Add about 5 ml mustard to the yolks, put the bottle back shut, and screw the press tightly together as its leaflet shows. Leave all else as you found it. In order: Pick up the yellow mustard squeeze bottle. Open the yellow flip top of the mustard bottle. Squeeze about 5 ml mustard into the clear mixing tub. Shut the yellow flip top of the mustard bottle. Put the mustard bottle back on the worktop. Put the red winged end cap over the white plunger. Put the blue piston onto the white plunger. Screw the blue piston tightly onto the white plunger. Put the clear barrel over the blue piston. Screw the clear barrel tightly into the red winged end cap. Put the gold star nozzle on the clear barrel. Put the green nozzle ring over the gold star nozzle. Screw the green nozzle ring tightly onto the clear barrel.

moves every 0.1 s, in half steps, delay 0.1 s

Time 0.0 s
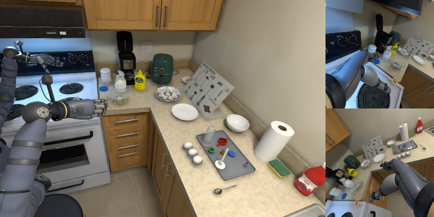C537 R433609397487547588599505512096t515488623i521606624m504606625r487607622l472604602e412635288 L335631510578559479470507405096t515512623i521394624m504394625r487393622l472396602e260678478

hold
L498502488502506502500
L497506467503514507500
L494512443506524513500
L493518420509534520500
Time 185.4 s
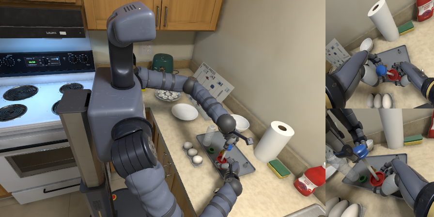C537 R596689392470556578593500536031t516515625i516577625m506545563r490543556l478542551e531658289 L595659393500600500424500435032t515475624i524429625m506428625r490460563l479460557e545611451

Li499510498r500500497l500500498
L500500500500514500500l500500498
L500502500500540500500r500500497l500500498
L500504502500566500500
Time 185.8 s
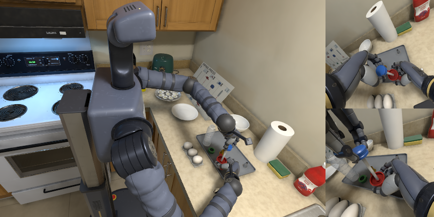C537 R596689392470556578593500536031t516515625i516577625m506545563r490543556l478542551e531658289 L595659393500600500413500451031t515476624i524430625m506429625r491460560l479460554e544610454

L499502504498588500500r500499497l500499498e476486579
L500502502498600500500
L500502502498602500500
L502502502498598500500t501482496m500509498r499499498l500499498e471488560
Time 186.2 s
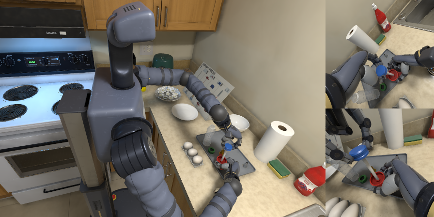C537 R596689392470556578593500536031t516515625i516577625m506545563r490543556l478542551e531659289 L595659393499600500401499514031t515476624i524430625m506429625r491459558l479459553e538608471

L502502502498592500500e477476547
L502502502498584500500
L502502500498578500500t501482495i498508498r500498499
L504502501498576500500
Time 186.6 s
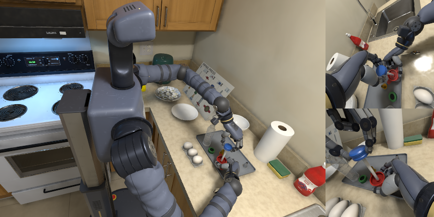C537 R596689392470556578593500536031t516515625i516577625m506545563r490543556l478542551e531658289 L595659393500600500430500571031t515476624i524430625m506429625r490458556l478458551e535605478

L504504501498574500500
L502502500500576500500
L502502500500580500500e516542458
L502504498500586502500
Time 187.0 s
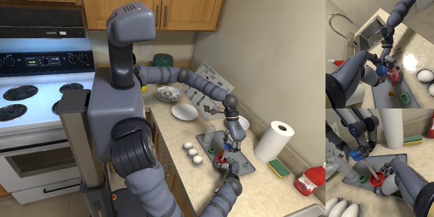C537 R596689392470556578593500536031t516515624i516577625m506545563r490543556l478542551e531658289 L595659393501600500480500598031t516476624i523430625m506429625r490457556l478458551e537611473

L502504498500596502500
L502504498500592502500
L500502498500576502500t500483496
L500502498500550502500t500492498i500504499m500504499
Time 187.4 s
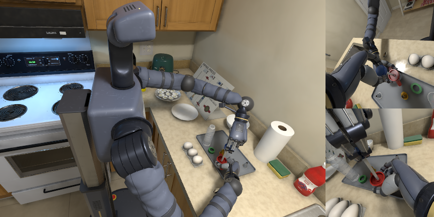C537 R596689392470556578593500536031t516515625i516577625m506545563r490543556l478542551e531658289 L595659393500600500544500590031t516476624i523430625m506429625r490457556l478458551e543612455

L500502500500522500500t500501500i500499500m500499500
L500500500502506500500t500502500i500498500m500498500
Lt500502500i500497500m500497500
L500500498500482502500t500503500i500496500m500496500
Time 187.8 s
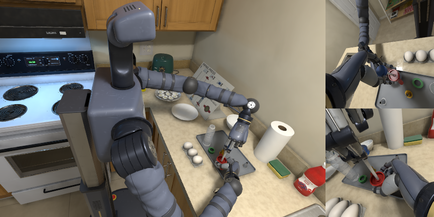C537 R596689392470556578593500536031t516515624i516577625m506545563r490543556l478542551e531658289 L595659393500600500552500585036t516479624i524428625m506427625r490457556l478458551e544611452

L500500500500456500500t499507500i500494500m500494500r500502502l500501502e486506553
L500500502500432500500t499507500r500501504l500501503
L497500504500412500500i500496500r500502507l501502506
L498500502500406500500t500502500r500501506l500501504e466492582
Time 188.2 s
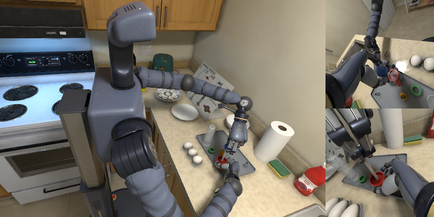C537 R596689392470556578593500536031t516515624i516577625m506545563r490543556l478542551e531658289 L595659393500600501507499600049t515486624i524422625m506421625r490458559l478459554e539613466

L498498500498412500500r500501503
L500498498498416500500r500500502l500500502
L500500498498420500500r500500502
L498500500500422500500e491490517
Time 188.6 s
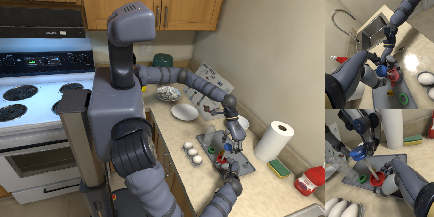C537 R596689392470556578593500536031t516515625i516577625m506545563r490543556l478542551e531658289 L595659393500600500446500584050t515486624i524421625m506421625r490459564l478460558e535608477

L498500500500420502500r500500502l500500501
L500500500500416500500
L502500498500412500500l500500501
L502500498500406500500
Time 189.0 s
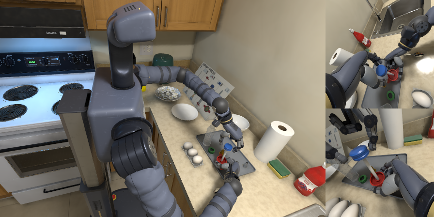C537 R596689392470556578593500536031t516515624i516577625m506545563r490543556l478542551e531658289 L595659393499600500407500536050t515486624i524421625m506421625r490459565l478460559e536609475

L502500498500400500500
L502500498502396500500l501501501e533508422
L500502498502400500500t500495500i500504500m500505500
L500502498502416500500t500488500i500511500m500512500
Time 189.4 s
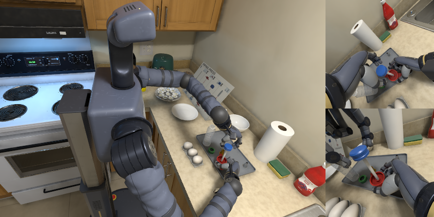C537 R596689392470556578593500536031t516515624i516577625m506545563r490543556l478542551e531658289 L595659393500600499407500462049t515486624i524422625m506422625r490459566l479461560e542611460

L500502500502436502500t500488500i500511500
L500500502502464502500t500498500i500501500m500501500
Lt500494499i499500500m500502498r500500498l500500498
Lt501486497i499503499m500505497r500500497
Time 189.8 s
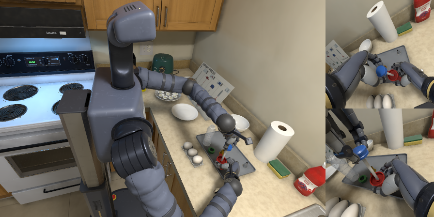C537 R596689392470556578593500536031t516515624i516577625m506545563r490543556l478542551e531658289 L595659393500600499423500436035t515478624i524428625m506427625r490459565l479461559e544613452

Lt501483496i499507499m500508497l501500497
Lt501482495i499510498m500511497r500500497l501499497
L500500500500516500500m499512497r500500497e498492516
L500502500500542500500t501483496l500500498
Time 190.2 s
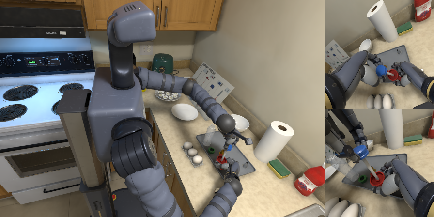C537 R596689392470556578593500536031t516515625i516577625m506545563r490543556l478542551e531658289 L595659393500600500420500440032t516476624i523429625m506428625r490459562l479460556e544613453

L500502502500568500500r500500497l500500498
L499502504500590500500l500500498e477486577
L499502504500600500500
L500502502500604500500t500482495m500510497r500499497l500499498
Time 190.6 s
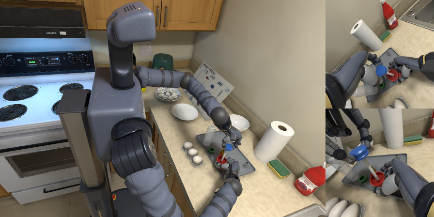C537 R596689392470556578593500536031t516515624i516577625m506545563r490543556l478542551e531659289 L595659393500600500400500499031t516476624i523430625m505429625r490459559l479460553e539610468

L500502502498598500500e471488559
L500502502498590500500e480480542
L502502502498584500500
L502502500498580502500t499482495r499499499l500499499
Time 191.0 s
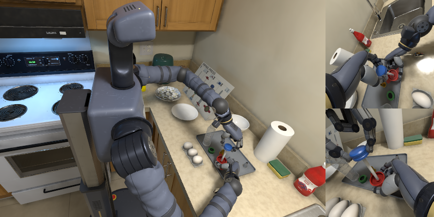C537 R596689392470556578593500536031t516515624i516577625m506545563r490543556l478542551e531658289 L595659393500600501423499563031t516476624i523430625m505429625r491459557l479459552e535607477

L504502501498578502500
L504502501498578500500
L502502500498580500500
L502502500498584500500
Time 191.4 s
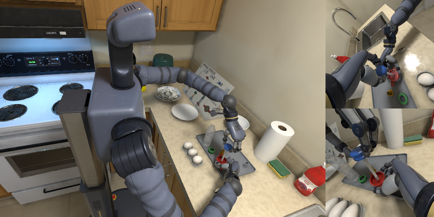C537 R596689392470556578593500536031t516515624i516577625m506545563r490543556l478542551e531658289 L595659393500600500471500596031t516476624i523430625m506429625r490458556l478458551e536610474

L504502501500590502500e530510434
L502502498500596502500
L503502496500588500500
L501502496500570500500t499485497i500507499m501508498r500499500
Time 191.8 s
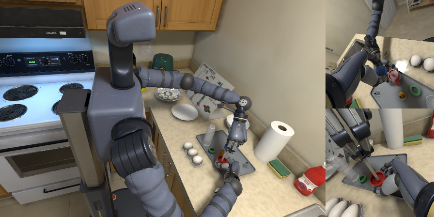C537 R596689392470556578593500536031t516515624i516577625m506545563r490543556l478542551e531658289 L595659393501600500538500593031t516476624i523430625m506429625r490458556l478458551e543611458

L500500498500542502500t499494499i500503499m500503499
L500500500500516502500t500501500i500499500m500499500r500501500
Lt500502500i499498500m499498500r500501500
Rt501521496 L500500502500496500500t500503500i499497500m500497500
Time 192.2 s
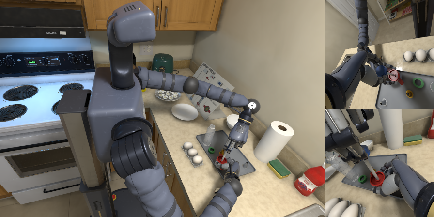C537 R596688392470556578593500536031t516515624i516577625m506545563r490543556l478542551e531658289 L595659393500600499554500584035t516478624i523429625m506427625r490458556l478458551e545610451

L500500500500476500500t500503500i500496500m500496500e493498531
L500500500502452500500t499507500i500493500m500494500r500502502l500501501
L500500502502426502500i501495500m500495500r500501506l501502505
L498500502500408500500t499504500i501496500r500501505l500501504
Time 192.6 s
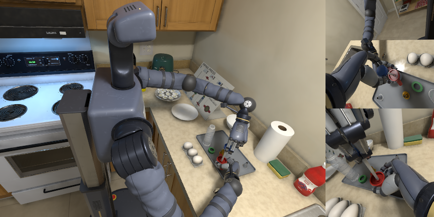C537 R596689392470556578593500536031t516515625i516577625m506545563r490543556l478542551e531658289 L595659393500600501523499597047t515484624i523422625m506422625r490460558l478459552e541611462

L498498502498406500500r500500504l500501503e464492584
L498498500498410500500m501500500r500500502l501502503
L500500498498416500500r500500502
L500500498498422500500r500500502l501501503
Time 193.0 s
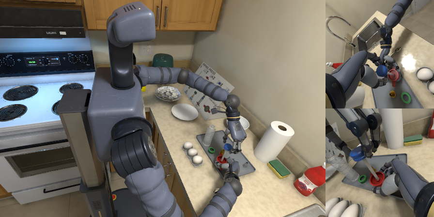C537 R596689392470556578593500536031t516515625i516577625m506545563r490543556l478542551e531658289 L595659393500600500456500590050t515486624i524421625m506421625r490460563l479462557e535608476

L500500500500424500500r500500502e494484513
L498500500500422500500r500500502
L500500498500420500500r500500502l500499501
L502498498500416500500
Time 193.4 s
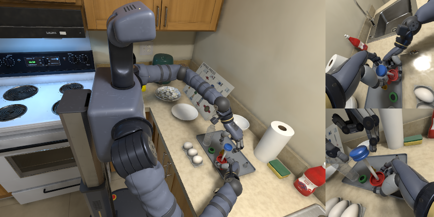C537 R596689392470556578593500536031t516515625i516577625m506545563r490543556l478542551e531658289 L595659393500600500414500551050t515486624i524421625m507421625r490460565l479462559e535605477

L500500498500406500500
L500502498500400500500e531506436
L502500498502398500500
L502500498502402500500t500493500i500506500m500507500
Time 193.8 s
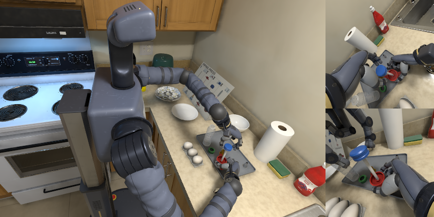C537 R596689392470556578593500536031t516515625i516577625m506545563r490543556l478542551e531658289 L595659393500600499402500480050t515486624i524421625m507421625r490460566l479461559e541607464

L500500498502418502500t500488500i500512500m500512500
L500500500502442502500e516502444
L498502502502472502500t500497500i499501500m500501499
L498502502502492500500t501492498i499500499m499503497r500500498l500500498
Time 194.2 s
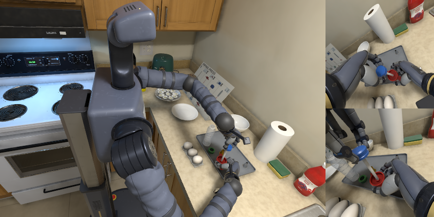C537 R596689392470556578593500536031t517515625i516577625m506545563r490543556l478542551e531658289 L595659393500600499420500440034t515478625i524430625m507428626r490460566l479461559e544608453

Lt502488497i499502499m499505497r500500497l501500497
Lt501490498
Lt501489498i500506499m500509498r500500497l501499497
L500500500t500490498r500500497
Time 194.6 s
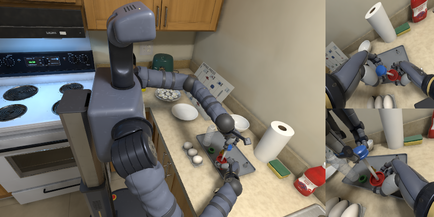C537 R596689392470556578593500536031t517515625i516577625m506545563r490543556l478542551e531658289 L595659393500600500420500440032t516476624i524429625m506427625r490460563l479461556e545609453

L500500500500510502500t500489498i499506499l500500498
L500500502500534500500r500500497l500500498
L500500502500560500500
L500500502500584500500t499486497i499506499m500509498r500499497l500499498
